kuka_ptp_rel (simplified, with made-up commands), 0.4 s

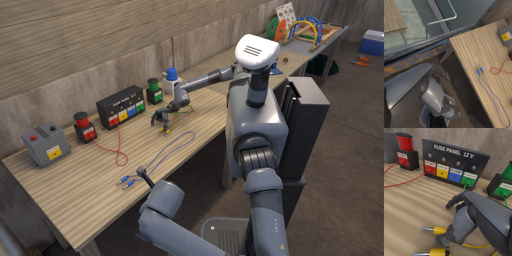R joints -26 82 6 113 -129 38 -103, 474 -386 20, 23 34 -91, 79 -62 -3, 49, tips 17 2 124, 28 91 125, 6 44 75, -13 40 67. L joints -13 60 35 123 -83 100 -99, 363 265 240, -12 -84 -52, -57 -37 73, 48, tips 17 -2 124, 28 -90 125, 6 -44 75, -13 -40 66. Torso joints 627. Base. Camera 238 755 898, 3 -79 -61, -100 -4 0

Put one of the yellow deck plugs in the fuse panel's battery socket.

R: PTP_REL {A1 -5.51, A2 -0.76, A3 3.71, A4 3.76, A5 -2.92, A6 0.11, A7 2.55}
R: GRIP(48.4)
L: PTP_REL {A1 0.05, A2 0.04, A3 -0.06, A4 -0.02, A5 -0.01, A6 -0.02, A7 0.03}
L: GRIP(48.6)
